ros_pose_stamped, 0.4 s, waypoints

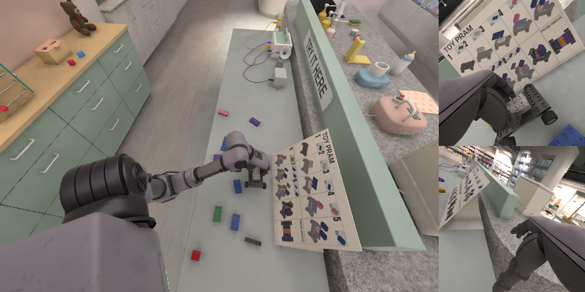R 414 -302 192, 11 24 -96, 94 30 18, 96, tips 15 -12 123, 26 105 124, 5 106 125, -16 106 122, -40 102 103. L 455 277 92, 2 -3 -100, -89 45 -3, 26, tips 15 -27 123, 22 -67 125, 5 -67 125, -12 -42 56, -28 -39 51. Base. Head 68 57. Camera 188 65 770, 20 50 -84, 93 -37 0
right_pose: {position: {x: 0.4145, y: -0.3021, z: 0.1917}, orientation: {x: -0.576, y: -0.807, z: -0.131, w: 0.026}}
right_gripper: {position: 0.0960}
right_thumb: {thumb_x: 0.0150, thumb_y: -0.0120, thumb_z: 0.1231}
right_index: {index_x: 0.0259, index_y: 0.1054, index_z: 0.1244}
right_middle: {middle_x: 0.0050, middle_y: 0.1063, middle_z: 0.1253}
right_ring: {ring_x: -0.0161, ring_y: 0.1062, ring_z: 0.1217}
right_little: {little_x: -0.0397, little_y: 0.1020, little_z: 0.1032}
left_pose: {position: {x: 0.4553, y: 0.2765, z: 0.0923}, orientation: {x: 0.522, y: -0.853, z: 0.016, w: 0.001}}
left_gripper: {position: 0.0256}
left_thumb: {thumb_x: 0.0149, thumb_y: -0.0266, thumb_z: 0.1234}
left_index: {index_x: 0.0223, index_y: -0.0674, index_z: 0.1254}
left_middle: {middle_x: 0.0050, middle_y: -0.0671, middle_z: 0.1248}
left_ring: {ring_x: -0.0117, ring_y: -0.0419, ring_z: 0.0562}
left_little: {little_x: -0.0276, little_y: -0.0393, little_z: 0.0511}
base: {forward: 0.0000, left: 0.0000, turn_left: 0.000}
head: {pan: 1.190, tilt: 0.998}

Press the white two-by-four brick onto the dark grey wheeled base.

right_pose: {position: {x: 0.4109, y: -0.3018, z: 0.1904}, orientation: {x: -0.576, y: -0.807, z: -0.130, w: 0.027}}
left_pose: {position: {x: 0.4513, y: 0.2767, z: 0.0911}, orientation: {x: 0.522, y: -0.853, z: 0.016, w: 0.002}}
left_gripper: {position: 0.0104}
left_thumb: {thumb_x: 0.0181, thumb_y: -0.0551, thumb_z: 0.1132}
left_index: {index_x: 0.0213, index_y: -0.0521, index_z: 0.1209}
left_middle: {middle_x: 0.0050, middle_y: -0.0525, middle_z: 0.1194}
left_ring: {ring_x: -0.0115, ring_y: -0.0419, ring_z: 0.0561}
left_little: {little_x: -0.0273, little_y: -0.0393, little_z: 0.0511}
base: {forward: 0.0088, left: -0.0019, turn_left: 0.000}
